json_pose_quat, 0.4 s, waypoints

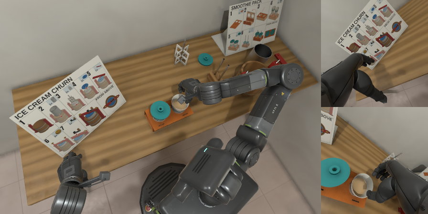R 387 -241 192, 0 1 -100, 95 -31 0, 44, tips 15 17 124, 21 76 125, 4 77 125, -13 77 122, -27 79 109. L 379 283 195, 0 0 -100, -99 17 0, 96, tips 15 12 123, 21 -104 125, 4 -106 125, -13 -107 121, -28 -104 102. Base. Camera 170 149 949, 29 -32 -90, -62 -78 8
{"right": {"position": [0.387, -0.241, 0.192], "rotation": [0.005, -0.810, -0.586, -0.003], "gripper": 0.044, "thumb": [0.015, 0.017, 0.124], "index": [0.021, 0.076, 0.125], "middle": [0.004, 0.077, 0.125], "ring": [-0.013, 0.077, 0.122], "little": [-0.027, 0.079, 0.109]}, "left": {"position": [0.379, 0.283, 0.195], "rotation": [0.001, -0.645, 0.764, -0.001], "gripper": 0.096, "thumb": [0.015, 0.012, 0.123], "index": [0.021, -0.104, 0.125], "middle": [0.004, -0.106, 0.125], "ring": [-0.013, -0.107, 0.121], "little": [-0.028, -0.104, 0.102]}, "base": [0.000, 0.000, 0.000]}

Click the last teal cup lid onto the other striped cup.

{"right": {"position": [0.439, -0.356, 0.161], "rotation": [0.005, -0.923, -0.384, 0.000], "gripper": 0.050, "thumb": [0.015, 0.014, 0.124], "index": [0.021, 0.079, 0.125], "middle": [0.004, 0.080, 0.125], "ring": [-0.013, 0.080, 0.122], "little": [-0.027, 0.082, 0.109]}, "left": {"position": [0.379, 0.282, 0.196], "index": [0.021, -0.106, 0.125]}}
